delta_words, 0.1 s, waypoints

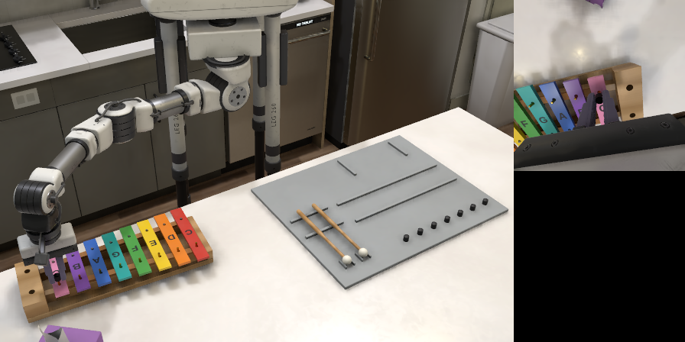R -444 953 920, -1 100 1, -90 -1 -43, 13. Base. Camera 1041, 0 59 81, 100 0 0

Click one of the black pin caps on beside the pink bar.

R down 7 close 13 B500500500
